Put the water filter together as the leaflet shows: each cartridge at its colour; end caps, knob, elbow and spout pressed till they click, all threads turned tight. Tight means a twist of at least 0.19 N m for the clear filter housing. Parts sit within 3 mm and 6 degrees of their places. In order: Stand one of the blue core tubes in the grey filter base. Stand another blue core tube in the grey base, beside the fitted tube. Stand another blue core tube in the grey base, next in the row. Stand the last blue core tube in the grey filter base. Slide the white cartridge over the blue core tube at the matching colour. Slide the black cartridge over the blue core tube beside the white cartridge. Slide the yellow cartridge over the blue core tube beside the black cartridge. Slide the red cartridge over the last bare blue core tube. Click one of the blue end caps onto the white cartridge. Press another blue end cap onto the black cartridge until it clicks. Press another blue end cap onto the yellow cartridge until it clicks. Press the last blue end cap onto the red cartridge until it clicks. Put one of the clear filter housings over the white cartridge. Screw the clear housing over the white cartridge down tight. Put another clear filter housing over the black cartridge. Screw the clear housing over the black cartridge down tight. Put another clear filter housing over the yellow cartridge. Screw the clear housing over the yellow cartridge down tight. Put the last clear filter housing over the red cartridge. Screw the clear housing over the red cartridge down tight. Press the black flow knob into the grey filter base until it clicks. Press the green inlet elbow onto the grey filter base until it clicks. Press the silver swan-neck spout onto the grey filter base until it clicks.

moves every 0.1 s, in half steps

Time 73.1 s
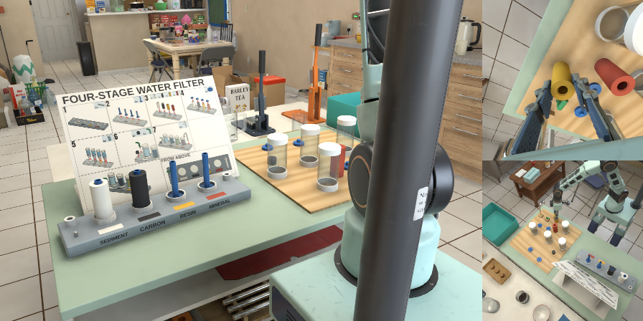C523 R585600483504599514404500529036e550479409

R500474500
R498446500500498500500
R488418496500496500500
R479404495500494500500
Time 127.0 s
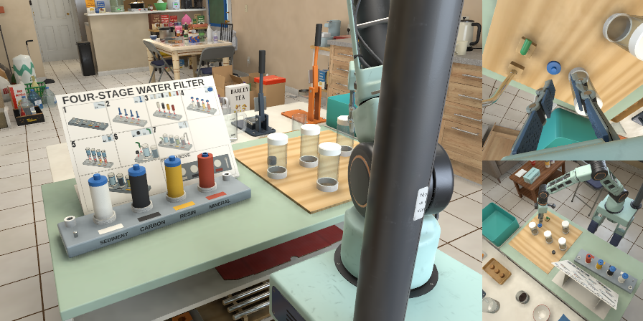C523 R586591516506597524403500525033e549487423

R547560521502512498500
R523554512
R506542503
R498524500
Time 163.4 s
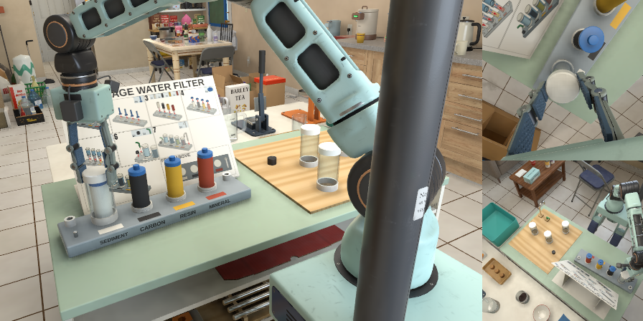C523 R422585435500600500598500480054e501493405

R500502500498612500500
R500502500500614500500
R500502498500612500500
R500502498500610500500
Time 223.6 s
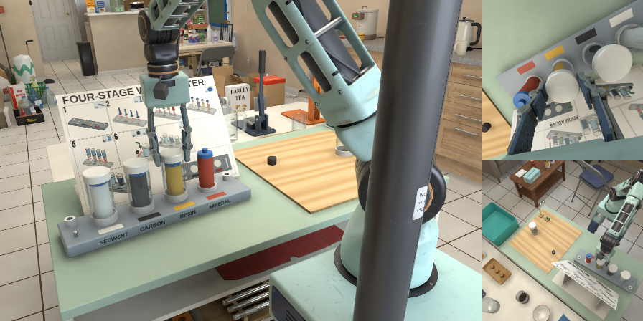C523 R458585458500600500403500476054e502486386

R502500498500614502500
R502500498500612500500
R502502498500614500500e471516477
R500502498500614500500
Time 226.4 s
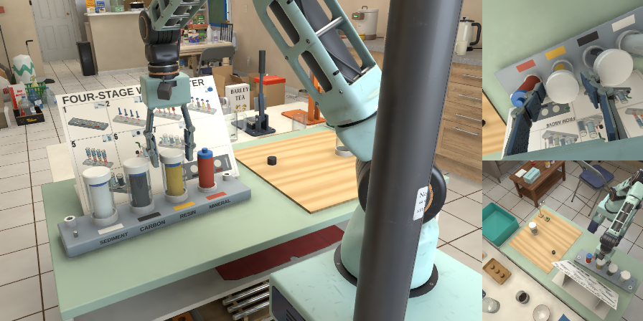C523 R458585457500600500409500459068e504485388

R500500500500388500500
R500500500500388500500e516494513
R500500500500388500500
R500500498500386500500
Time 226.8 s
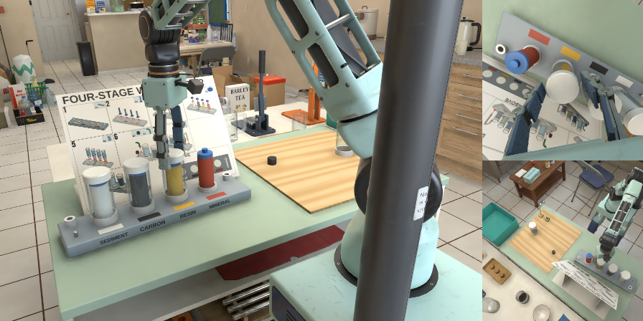C523 R458585457500600500482500402068e508484392

R500500500502386500500
R500500500502388500500
R500500500500388500500
R500500500500390500500e510498512
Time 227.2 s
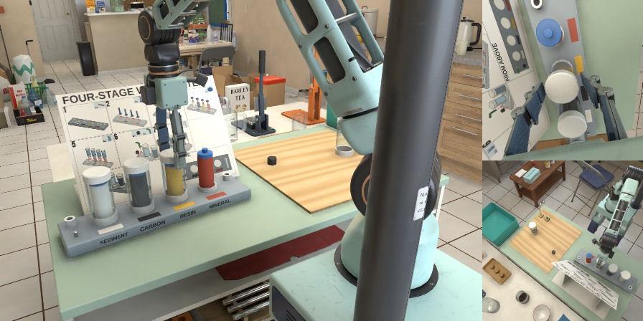C523 R458585457500600500564500423068e512483396

R500500500500388500500
R500500500500388500500
R500500502500400500500
R500500500500420500479
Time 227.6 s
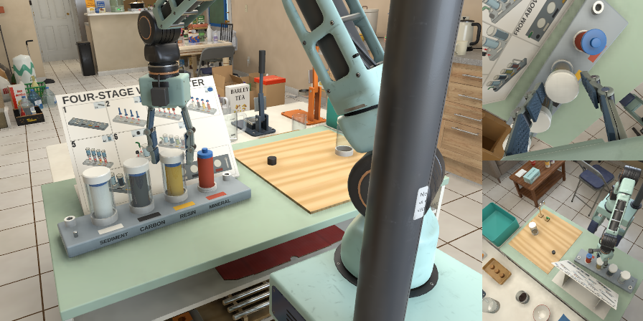C523 R458585458500600500600500495068e515483399

R500500498500454500500
hold
hold
R502500500
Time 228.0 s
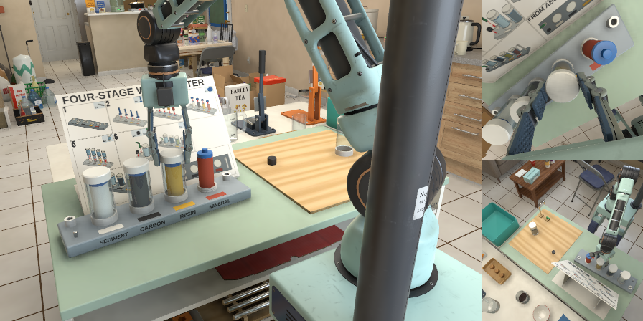C523 R458585457500600500599500515055e515482399

hold
R502500500500506500500
R502500500500534500490
R502500500500566500500
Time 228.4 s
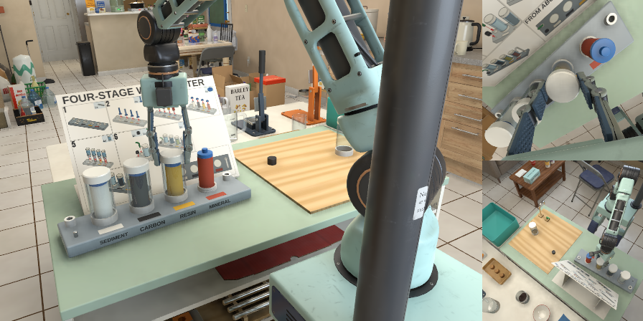C523 R458585457500600500600500505055e515482399

R502500500500590500500e484502483
R502500500500604500500
R502500500500610500500
R502500500500614500500
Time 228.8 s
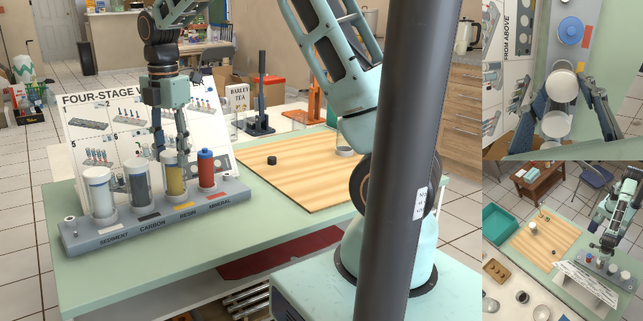C523 R458585457500600500582500443055e512483396

R502500500500612500500
R504500501500610500500e482504483
R504500501500610500500
R504500499500612500500
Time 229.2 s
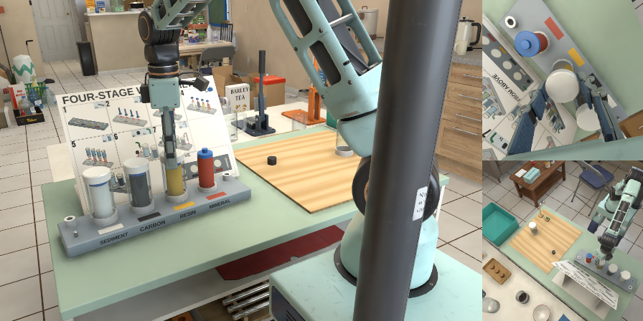C523 R458585458500600500502500400055e509484393

R504500499498614500500
R504500499498612500500e476508482
R502500498498610500500
R502500498498612500500
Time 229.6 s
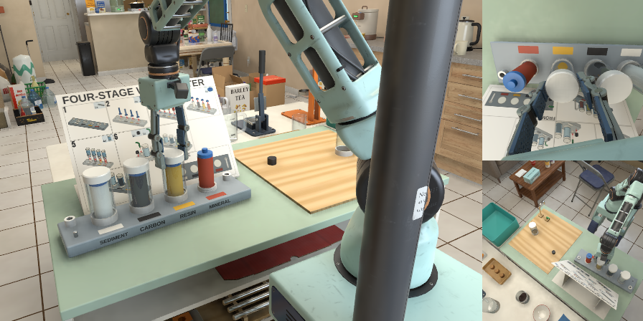C523 R458585458500600501434500425055e505485388

R502500498498612500500
R502500498498614500500
R502500498498614502500e473514480
R502500498498614502500
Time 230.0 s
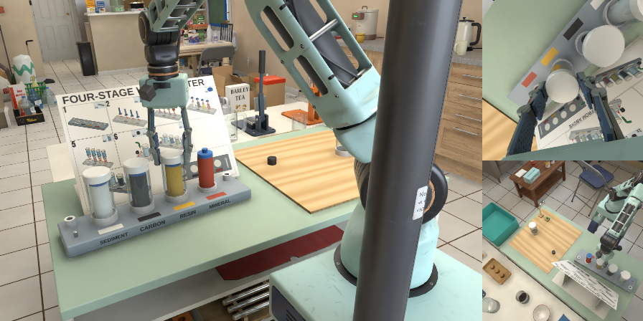C523 R458585458500600500401500511055e499488385

R502500498500612502500
R500500498500610500500
R500500498500614500500
R500500498500612500500e469522475
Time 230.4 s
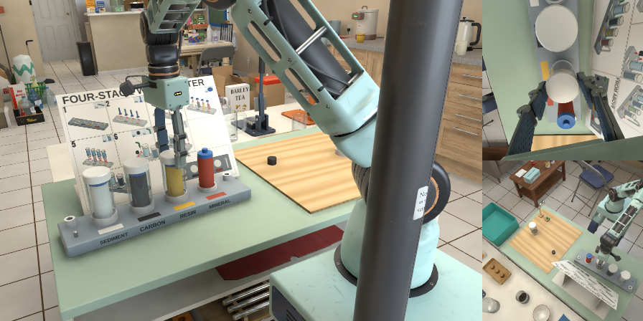C523 R458585458500600500442500581054e494491381

R500500498500594500500
R500500498500574500500
R500500498500560500500
R502500500500550500500
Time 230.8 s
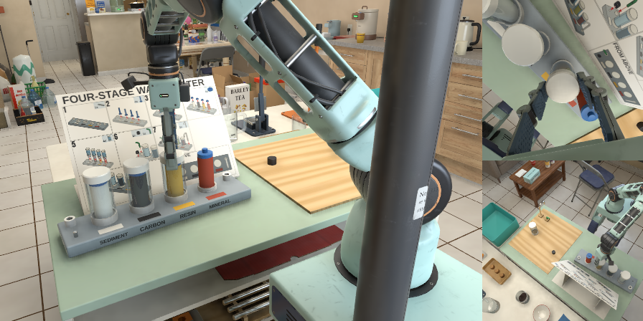C523 R458585457499600501495499600055e490494377

R502500500498530498500
hold
R500500500500504500500
hold
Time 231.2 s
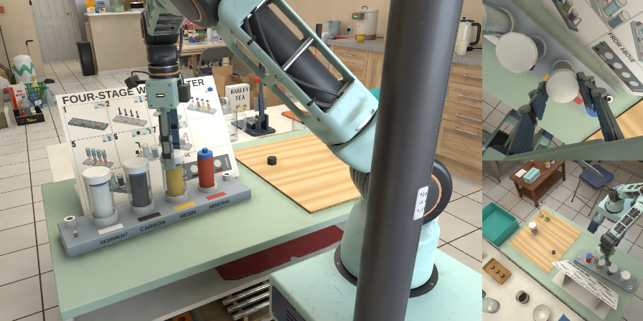C523 R458585457500600500507500600054e489495377

R500502500500502500513
hold
hold
hold
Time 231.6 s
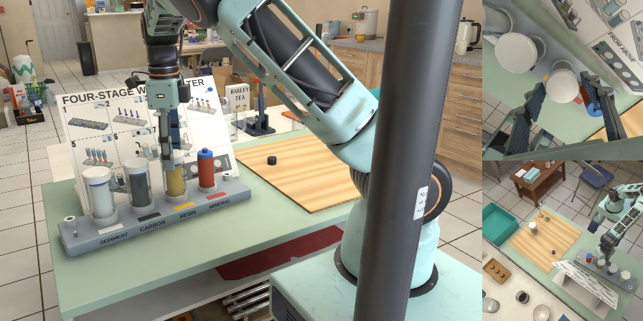C523 R458585458500600500508500600068e489495377

hold
hold
R502474500
R511452506500498500500
R539448524500488498500e521484511
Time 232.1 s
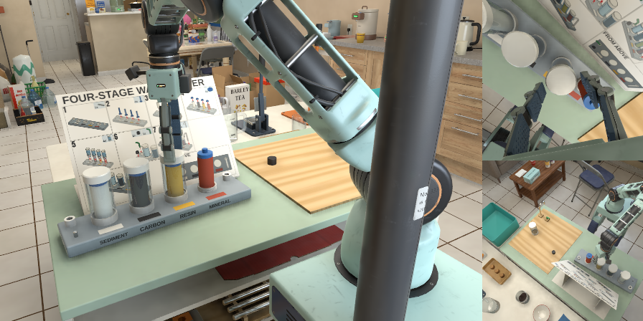C523 R460579458500600500506500600068e490493377

R568454545500480498500e524482526
R585466554498476498500
R591478554499476496503
R590488556501476496500
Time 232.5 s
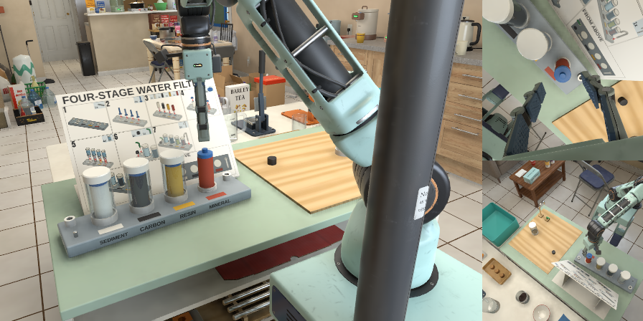C523 R479572470502600500488500599071e496489384

R590492556501474496503
R590496556501474496500
R590498556503474496500
R590500556503476496500e520502542
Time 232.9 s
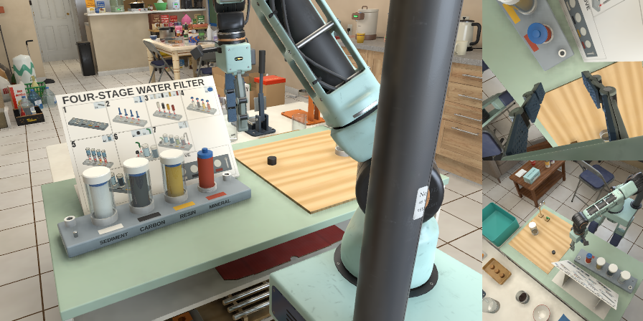C523 R499571483504600501469500595072e503488394

R590500556503476496504e517506545
R590502558503474496500
R590504556503474496500
R590504556503474496500
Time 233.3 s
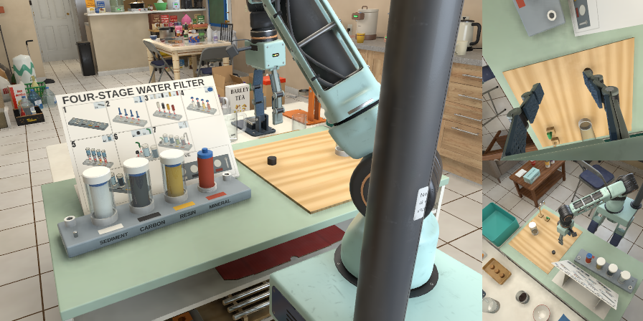C523 R516572493506600503453500588076e508489405

R590506556503474496503
R590508556503476496500
R590508556502476498500
R588508556502476498500e533520552
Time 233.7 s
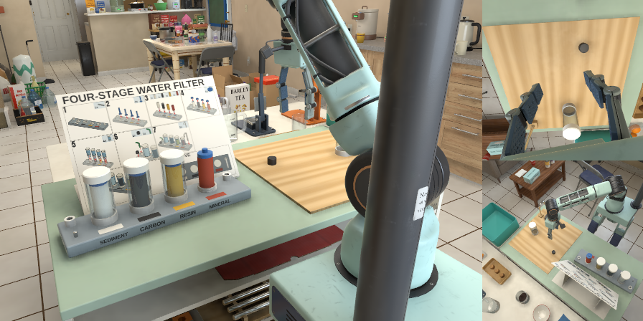C523 R539574508507600505435501576079e516492417

R589508554505474497500e533522550
R590510556505474497500
R590512556504474499500
R592514557504474499500
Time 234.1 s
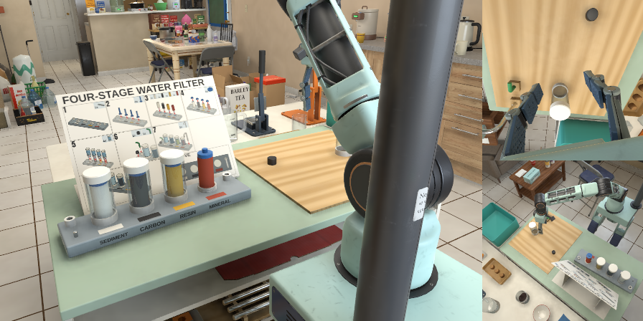C523 R559576520507599508421500561079e525497429

R588514556504476499500
R583514553505478497500
R574516548505480497500
R555516535504484499500
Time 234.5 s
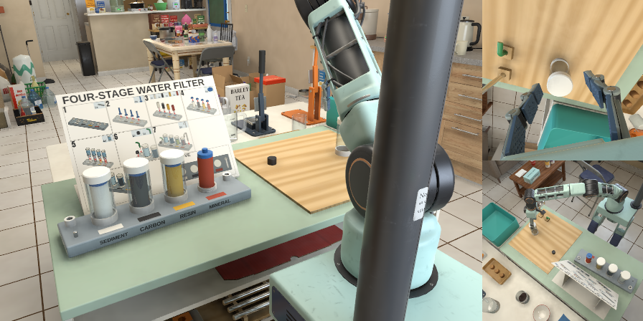C523 R574579530507599511413501549079e538505440

R537516524504488501500
R518508513
hold
hold
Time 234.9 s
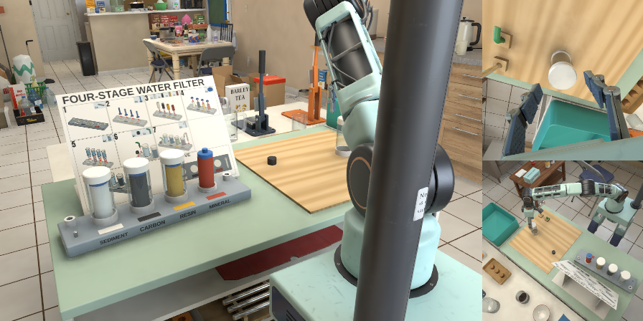C523 R580581533506599512410500544079e542508443

hold
hold
hold
R498516500
R498532500
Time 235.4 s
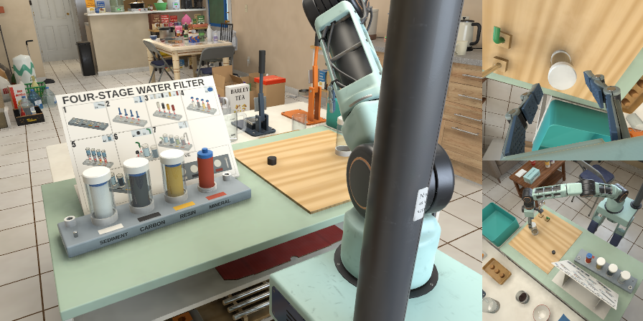C523 R580581533506599513410500544079e542508443

R500538500
R500534500500500498500
R500528500e489510506
R500518500e491510507
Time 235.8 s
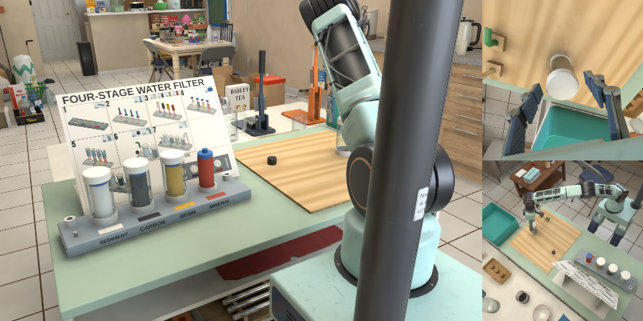C523 R579590533507599513410500544079e540510444

R500510500e497504504
R500502500
hold
R500500500500500500466
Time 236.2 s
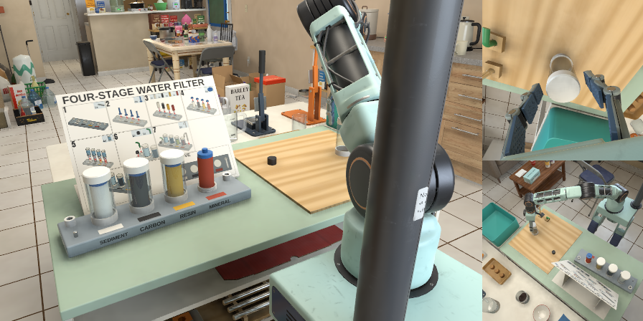C523 R579591533507599513410500544079e540510444

hold
hold
hold
hold
